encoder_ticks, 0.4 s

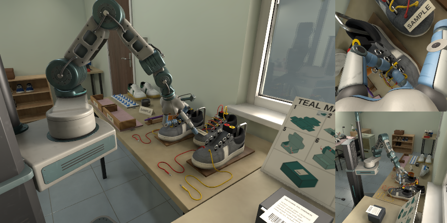R joints -58 110 34 114 -17 12 157, 497 -140 80, 42 -7 -90, -84 35 -42, 13, tips 0 -16 127, 123 0 139, 0 16 127, -123 0 139. Torso joints 586. Base. Camera -229 -583 456, 77 54 -35, 58 -82 0
1383,3298,2431,3346,1851,2189,3830,13,0,-16,127,123,0,139,0,16,127,-123,0,139,586,0,0,2048

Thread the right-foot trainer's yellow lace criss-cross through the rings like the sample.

1381,3305,2409,3356,1848,2203,3829,15,0,-17,128,123,0,139,0,17,128,-124,0,138,586,0,0,2048
